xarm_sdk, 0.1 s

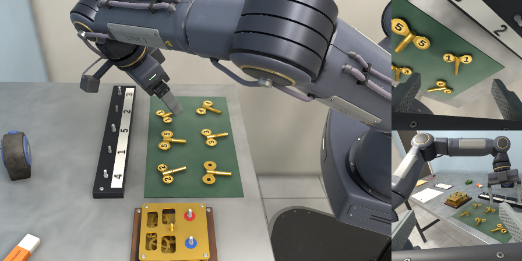R 272 -74 240, 29 96 -7, 94 -30 -16, 110. L 514 175 60, -28 -40 -88, 82 -57 0, 93. Base. Camera 265 748 510, 22 -72 -65, -94 -33 5
right.set_servo_cartesian([272.1, -74.1, 240.3, -113.6, -79.8, 6.5])
right.set_gripper_position(850)
left.set_servo_cartesian([514.3, 174.7, 60.1, -180.0, 28.8, 55.2])
left.set_gripper_position(720)
base.move(0.0, 0.0, 0.0)

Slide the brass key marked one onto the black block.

right.set_servo_cartesian([272.2, -74.1, 240.3, -113.6, -79.9, 6.5])
left.set_servo_cartesian([506.9, 164.6, 39.1, -180.0, 28.8, 55.3])
left.set_gripper_position(467)
base.move(0.1, 0.1, 0.0)
